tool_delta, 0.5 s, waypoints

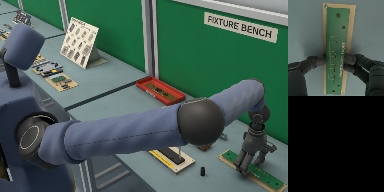R 382 912 997, 0 100 1, -80 0 -60, 44, tips 0 -36 160, 15 31 160, -15 31 160. Base. Camera 927, -3 49 87, 100 5 0

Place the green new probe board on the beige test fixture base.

R500500500500500500509t500496506i500505502m500504502 B500500500
